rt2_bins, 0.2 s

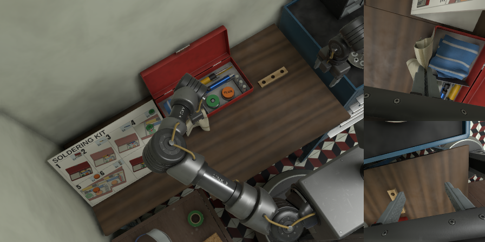R 421 -203 152, 0 7 -100, -100 -1 0, 80. L 546 294 133, -1 -1 -100, 100 2 -1, 3. Base. Camera 76 415 1428, 35 -6 -94, -49 -86 -13

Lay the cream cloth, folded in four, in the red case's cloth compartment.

0 128 128 128 128 128 128 69 153 128 118 128 123 126 255 128 128 128
